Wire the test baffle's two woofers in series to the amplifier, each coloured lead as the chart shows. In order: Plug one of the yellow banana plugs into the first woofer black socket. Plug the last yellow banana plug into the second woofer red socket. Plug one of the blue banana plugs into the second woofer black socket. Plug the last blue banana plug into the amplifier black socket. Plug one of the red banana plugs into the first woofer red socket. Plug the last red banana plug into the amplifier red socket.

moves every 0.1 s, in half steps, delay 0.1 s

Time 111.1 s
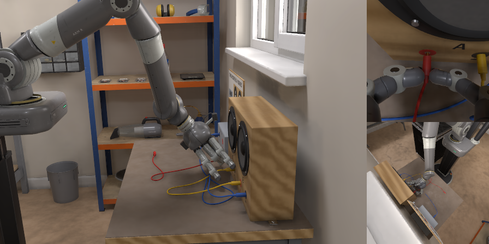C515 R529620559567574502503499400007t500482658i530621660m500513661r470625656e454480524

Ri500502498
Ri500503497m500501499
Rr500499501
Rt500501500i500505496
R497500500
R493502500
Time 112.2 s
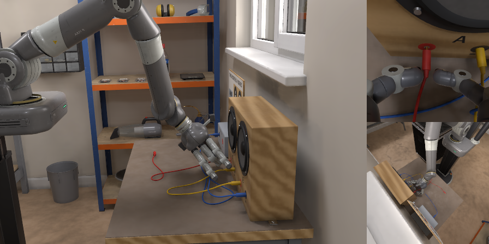C515 R527622559568573494498494400012t500481658i530625657m500517660r470624657e455481530

hold
hold
hold
R500500500t500505500m500495500
hold
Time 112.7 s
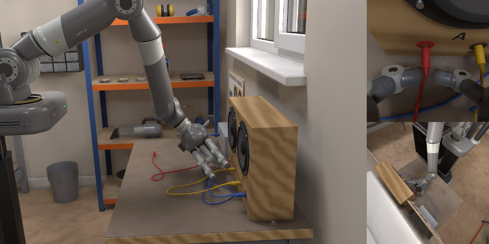C515 R527622559568573491497491400011t500481658i530625657m500517660r470624657e455482532

Rt500505500m500495500
Rt500504500m500495500
Rt500502498i500499501m500495497
Rt500508495i500495504m500486492r500494505
Rt500514491i500493506m500478486r500493506
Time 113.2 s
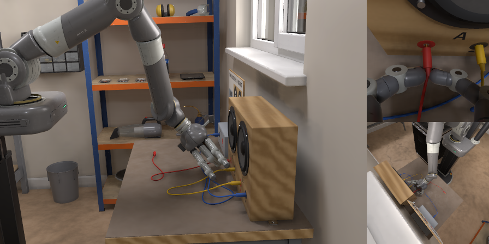C515 R526622559568573491497491400003t500485659i530624657m500512660r470624657e455482532

Rt500515490i500493506m500477485r500492506
Ri500492506r500492506
R504498498t500516490i500492506m500479486r500492506
R507498497i500492506r500492505
R510498500i500492505r500492505
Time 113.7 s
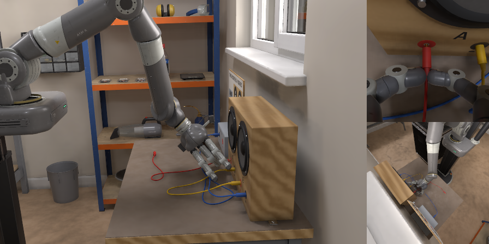C515 R527622559568573491497491400000t500486658i530613667m500509659r470612667e455482532

R516498499i500493505r500492505
R518496498r500492505
R521496498i500496502r500492505
R523496499i500502499r500493504
R520496497i500502498
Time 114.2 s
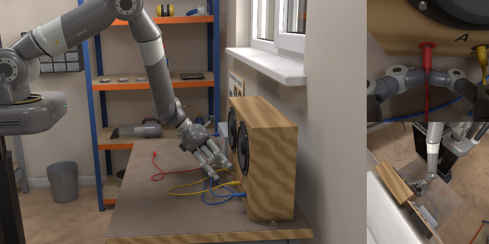C515 R528622559568573491497491400000t500486658i530603673m500509658r470600674e456482533

R517496497i500499500m500479487
R514496498
R508496499i500495503r500499500
R504496498i500495503
R497496498
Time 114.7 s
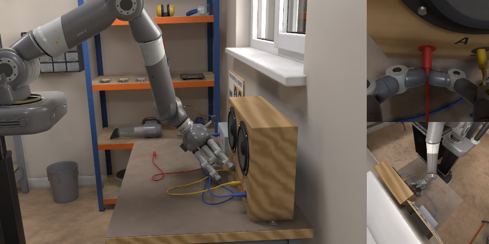C515 R528622559568573491497491400000t500486658i530602673m500509658r470596676e456482533

Ri500498501r500498501
R501498498
hold
hold
Rt500514491i500502498m500481488r500503498
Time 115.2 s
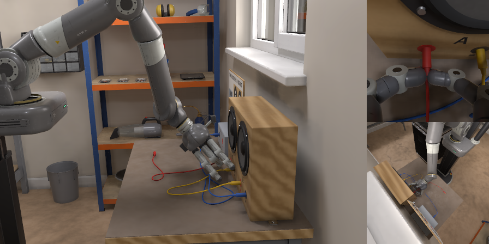C515 R528622559568573491497491400000t500486658i530599675m500509659r470595677e455482533

Rt500506495i500512492m500492494r500514492
Rt500497499i500516490m500505500r500517491
Rt500494499i500516490m500509501r500522486
Rt500493500i500514489m500510501r500517487
Rt500494500i500511491m500507501r500512490
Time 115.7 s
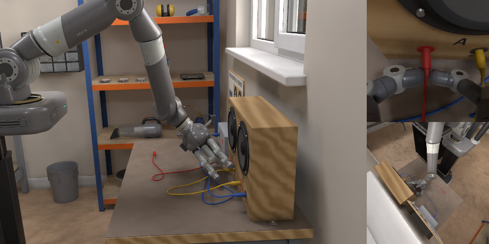C515 R528622559568573491497491401012t500481658i530617663m500517659r470618663e455482533

Rt500497500m500502500r500507494
Rt500499500
Rt500501500m500499500
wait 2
R489482502
R474464506
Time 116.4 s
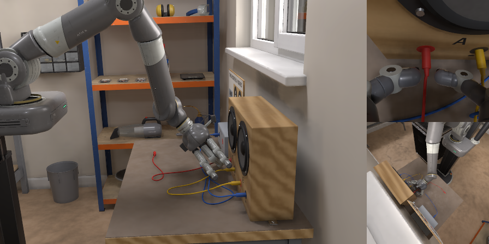C515 R527621559568573491497491400016t500479657i530624657m500518660r470625656e455481533

R453456518500490500500
R440462528500480503500e473456483
R446478530500474507500
R454492529499468509500
R460498528496466512500
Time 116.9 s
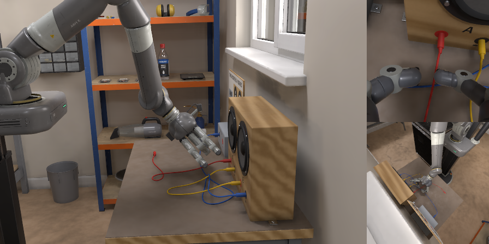C515 R514613566566575503516490402015t500479657i530624657m500518660r470625656e448470529

R462496529497466515500
R462496529495466516500
R464496526493466517500
R463498527493466517500
R462498529494466515500
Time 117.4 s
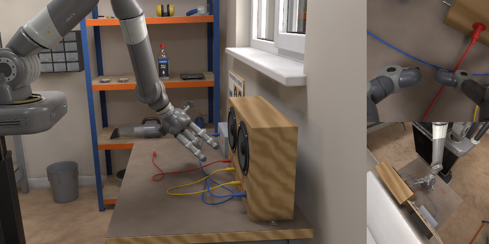C515 R503612574551584518548489413015t500479657i530624657m500518660r470625656e443464530

R462496529493466513500
R460496528494466508500
R459498529496464505500
R460498528499464502500
R461500526501464498500
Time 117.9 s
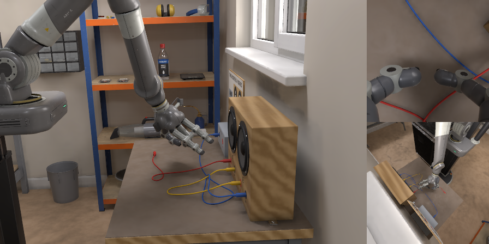C515 R491611582538588528575489435015t500479657i530624657m500518660r470625656e440461529

R460500528505464496500
R464500526511466495500
R466502523515466493500
R468504521515466493500
R470506520516468495500
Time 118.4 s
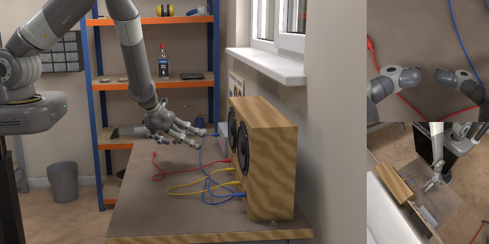C515 R481612590530583546592488462015t500479657i530624657m500518660r470625656e445468512

R472508522518468496500
R473508520518466496500
R470510520517466497500
R468514524514466498500
R463522527510468500500
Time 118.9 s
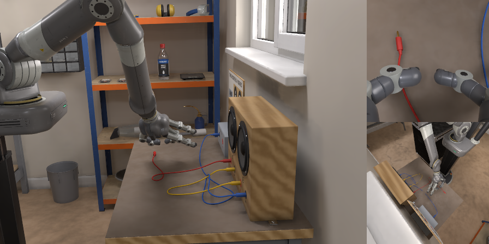C515 R472614597515575565599487492015t500479657i530624657m500518660r470625656e449486491

R458530531507470500500
R462530529504480501500
R471526523502490501500
R483516513502496501500
hold
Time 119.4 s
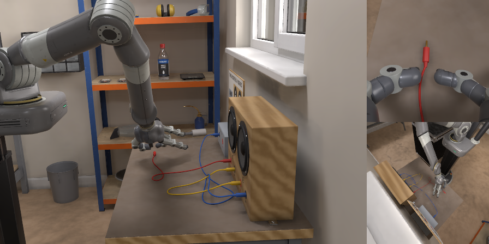C515 R463621603503573569599488508015t500479657i530624657m500518660r470625656e454497490

hold
hold
R501510513
R501520526
R502526528
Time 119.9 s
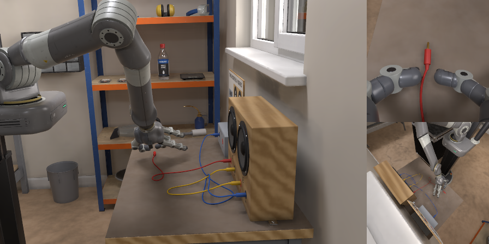C515 R463623606503572569599488508015t500479657i530624657m500518660r470625656e456500493

R501526526498502499500
R500524517
R500522510
R501520506500500500500
R500518503
